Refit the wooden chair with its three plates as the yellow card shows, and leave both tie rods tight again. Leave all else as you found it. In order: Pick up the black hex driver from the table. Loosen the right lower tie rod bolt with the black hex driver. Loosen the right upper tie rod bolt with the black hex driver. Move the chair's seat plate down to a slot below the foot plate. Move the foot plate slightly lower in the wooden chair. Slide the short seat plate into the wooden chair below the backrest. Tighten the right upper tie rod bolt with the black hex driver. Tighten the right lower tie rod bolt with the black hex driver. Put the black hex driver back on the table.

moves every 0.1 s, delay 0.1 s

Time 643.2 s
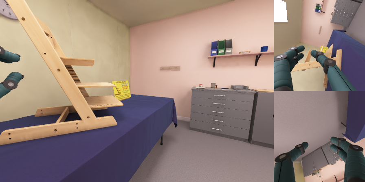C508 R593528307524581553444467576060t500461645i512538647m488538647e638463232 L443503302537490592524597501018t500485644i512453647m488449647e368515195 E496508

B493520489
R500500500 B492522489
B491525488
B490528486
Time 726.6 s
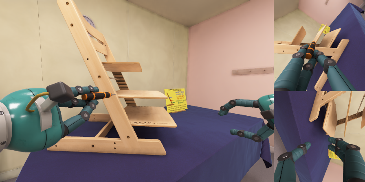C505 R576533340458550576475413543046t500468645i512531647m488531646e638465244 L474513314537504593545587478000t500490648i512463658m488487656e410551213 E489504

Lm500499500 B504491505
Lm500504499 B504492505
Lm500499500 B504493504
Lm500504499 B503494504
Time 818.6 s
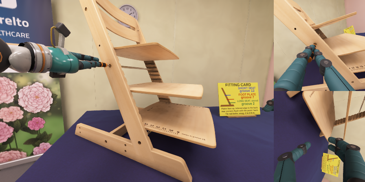C509 R596531323474550583484413547046t500468645i512531647m488531646e639464217 L466490345545500589584534458003t500492650i512479657m488464658e409541246 E500509

Lt500449454i500552477
Lt500450455
Lt500449454i500552477
L500501504498499496500t500450455
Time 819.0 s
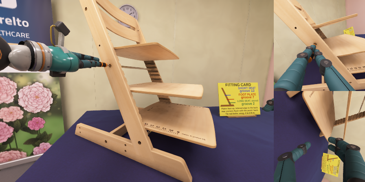C509 R596531323474550583484413547046t500468645i512531647m488531646e639463217 L466490345545500589585532457000t500492650i512486656m488464658e410541247 E500509

L500500504496499491500t500449454i500544479
L500500504495499491500t500450455
Lt500449454
Lt500450455i500542481m500564480
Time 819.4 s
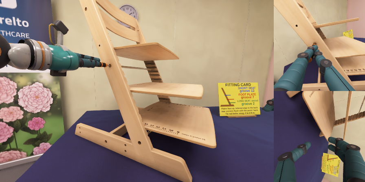C509 R596531323474550583484413547046t500468645i512531647m488531646e639463216 L466490345545501589587522456000t500492650i512488655m488465658e412542247 E500509

L499501505t500450454i500541482m500565479
Lt500450455i500540482
L499502505501499500500t500450453i500541481
L499504505503499504500t500450454i500541482m500563480
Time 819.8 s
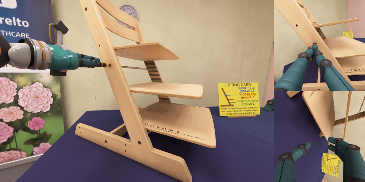C509 R596531323474550583484413547046t500468645i512531647m488531646e639463217 L466490345545502589587522456000t500492650i512488655m488465658e412542247 E500509

L499505505505499507500t500450453i500540482m500565479
L499505505505499508500t500451454
L499504505504499507500t500450453i500540483m500563480
Lt500450453i500539483m500564478
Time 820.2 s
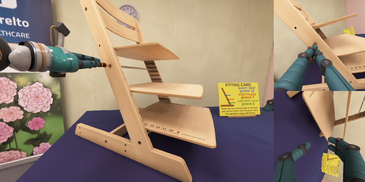C509 R596531323474550583484413547046t500468645i512531647m488531646e639463217 L466491345545500589584534458000t500493650i512488656m488466658e410541247 E500509

Li500539484
Lt500450453
Lt500450452i500538484m500563480
L500503504502499503500t500450453
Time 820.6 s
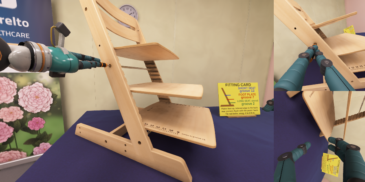C509 R596531323474550583484413547046t500468645i512531647m488531646e639463217 L466491345545500589584535458000t500493650i512488656m488466658e409541247 E500509

L499503505504500506500t500452453i500525490m500564479
L498503505505500509500t500452452i500510497
L498503505506499510500i500509498
L498502505505499508500t500452451i500509498
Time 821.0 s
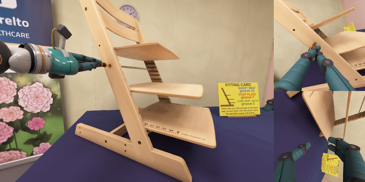C509 R596531323474550583484413547046t500468645i512531647m488531646e639463217 L466492345545500589580544460000t500491649i512495655m488465658e407540246 E500509

hold
Lt500453451i500510497
Li500499500
Li500495501
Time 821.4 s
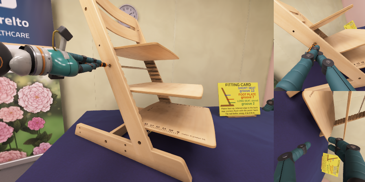C509 R596531323474550583484413547046t500468645i512531647m488531646e639463216 L466492345545499589578548461000t500491649i512493655m488465658e406540246 E500509

L498501505502500504500t500453451i500495501
L498501505504500508500i500495501
L498502505505500511500t500454452
L497502505506500511500
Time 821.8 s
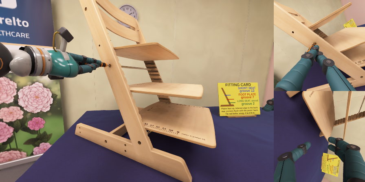C509 R596531323474550583484413547046t500468645i512531647m488531646e639463216 L466492345545499589575554462000t500490649i512491656m488464658e405539246 E500509

L497501505505500509500t500455454
Lt500455453
L498500505t500455455i500495500
hold
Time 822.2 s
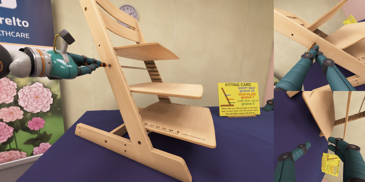C509 R596531323474550583484413547046t500468645i512531647m488531646e639463216 L466493345545499589571561465000t500490649i512491656m488464658e402538245 E500509

Li500495500
L498500505503500505500t500456456i500495500
L498500505505500508500t500456457
L498500505506500510500i500495501e490490502
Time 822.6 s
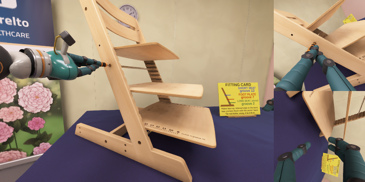C509 R596531323474550583484413547046t500468645i512531647m488531646e639463216 L466493346546499589569564466000t500490648i512490656m488465658e401537245 E500509

L499499505506500510500t500457458i500495500e489489503
L499498504505500507500t500459461
hold
L500497504501501501500t500458458i500493501
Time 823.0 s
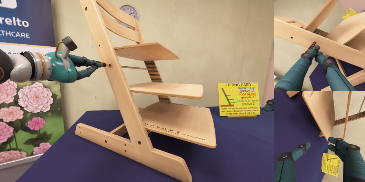C509 R596531323474550583484413547046t500468645i512531647m488531646e639464216 L465494346544498590561574471000t500489648i512494655m488465658e398535245 E500509

Lt500458459i500491502
Lt500462464
L501496503499502499500t500460463i500491502
L502495503497502495500t500462465i500491501
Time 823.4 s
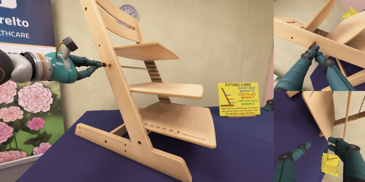C509 R596531323474550583484413547046t500468645i512531647m488531646e639464216 L465494346544498590561574472000t500489648i512492655m488465658e399536244 E500509

L502495503497502494500t500461463i500491501
L502496503t500462466i500489501
Lt500461463i500491502
Lt500464468i500490502
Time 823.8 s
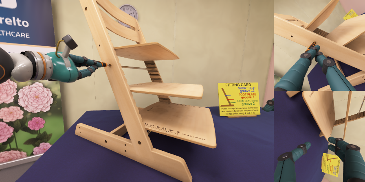C509 R596531323474550583484413547046t500468645i512531647m488531646e639464216 L465494346544498590565570470000t500488647i512494655m488465658e400537245 E500509

Lt500463466i500490502
Lt500464468i500490501
Lt500483486i500492501m500560480
Lt500506498i500493501m500556481
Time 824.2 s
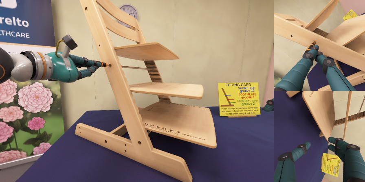C509 R596531323474550583484413547046t500468645i512531647m488531646e639464216 L465494346544499590565569469000t500488648i512491656m488470658e400537245 E500509

Lt500514501m500553483
Li500488502m500546486
Lt500507501i500485502m500541487
Li500483502m500539487
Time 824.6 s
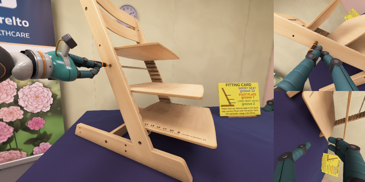C509 R596531323474550583484413547046t500468645i512531647m488531646e639464216 L465494346543498590565570470000t500501648i512501653m488480657e401536245 E500509

Lt500502502i500483502
Lt500502501i500481503
hold
Lm500543486
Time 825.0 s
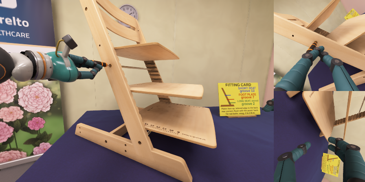C509 R596531323474550583484413547046t500468645i512531647m488531646e639464216 L465494346543498590565570471000t500502649i512505651m488477657e401537245 E500509

Lm500544485
Li501478505
Li501478505
Li500484504m500485500
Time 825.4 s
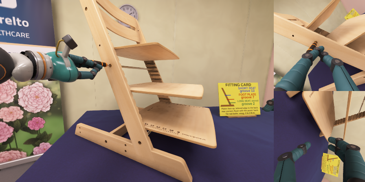C509 R596531323474550583484413547046t500468645i512531647m488531646e639464216 L465494346542498591566570471000t500502649i512505651m488477657e401537245 E500509

Li500481505m500473499
Li500474506m500473498
Li500474506m500473497
Li500474505m500478495
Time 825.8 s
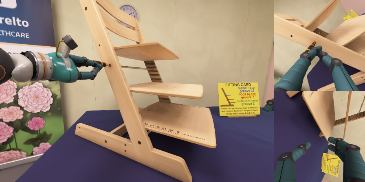C509 R596531323474550583484413547046t500468645i512531647m488531646e639464216 L466494346544498590565569469005t500499647i512499653m488455657e401537245 E500509

Li500473504m500489497
Li500473502m500490497
Li500473501m500490497
Li500473500
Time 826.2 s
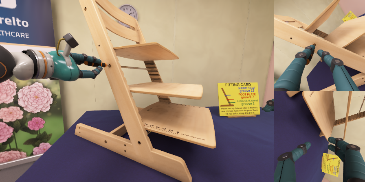C509 R596532323474550583484413547046t500468645i512531647m488531646e639464216 L467493346546498589565570468025t500503649i512478657m488444655e400536245 E500509

Li500473498m500490497
Li500474495m500490496
Li500485497m500490496
Li500489497m500490496
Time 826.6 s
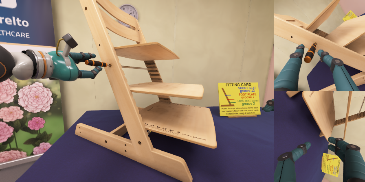C509 R596531323474550583484413547046t500468645i512531647m488531646e639464216 L466493346545498589565569468047t500504649i512445655m488433651e399535245 E500509

Li500490496m500490495
Li500490496m500490495
L498499496m500490495
L496499492i500490496
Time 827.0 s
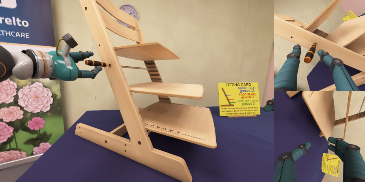C509 R596531323474550583484413547046t500468645i512531647m488531646e639464216 L466493346545498589565569468055t500504649i512439653m488425648e399535245 E500509

L492500487499500499500i500490496m500491495
L490499483499500497500i500490496
L490499482496500492500i500490496
L491498484493500487500i500490496m500497498
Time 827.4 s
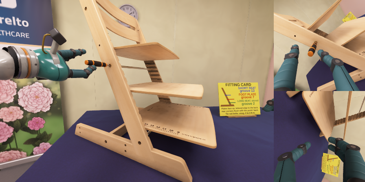C509 R596531323474550583484413547046t500468645i512531647m488531646e639464216 L462493340545498589567567467061t500504649i512433651m488417644e397536241 E500509

L493497488491500482500i500490496
L495496491490500480500i500490495
L497497494492500483500i500490495m500496497
L499498497494500489500i500490495
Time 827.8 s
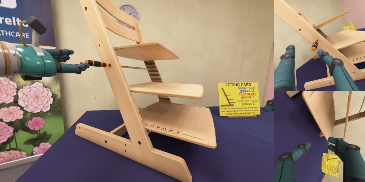C509 R596531323474550583484413547046t500468645i512531647m488531646e639464216 L459492335545498589581542460065t500503649i512425648m488418644e399541236 E500509

L499499499497500495500i500490495
Li500491494m500495497
Li500491494
Li500490493
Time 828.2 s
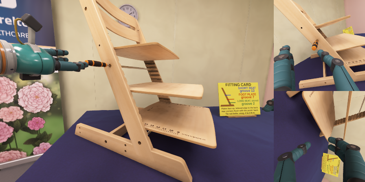C509 R596531323474550583484413547046t500468645i512531647m488531646e639464216 L459491334545499589584534458070t500503649i512415642m488417644e402543236 E500509

Lt500489498i500511506m500517508
Lt500467488i500556518m500563514
Lt500460483i500574517m500570512
Lm500552506
